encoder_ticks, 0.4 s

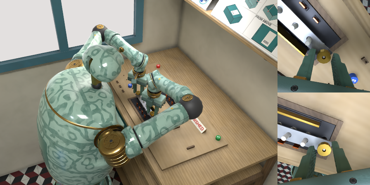R joints 121 3 -105 102 -101 87 -143, 416 50 71, -1 0 -100, 55 -84 -1, 31. L joints 119 56 -105 130 124 -99 138, 417 222 69, 0 0 -100, -57 82 0, 31. Torso joints 197. Base. Camera -89 -834 1080, 33 68 -65, 91 -41 2
3429,2082,857,3213,894,3042,416,31,3401,2691,853,3532,3461,918,3616,31,197,0,0,2048

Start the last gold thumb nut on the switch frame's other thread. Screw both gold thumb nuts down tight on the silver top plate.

3430,2082,854,3213,898,3038,372,3,3405,2689,848,3531,3461,922,3658,3,197,0,0,2048
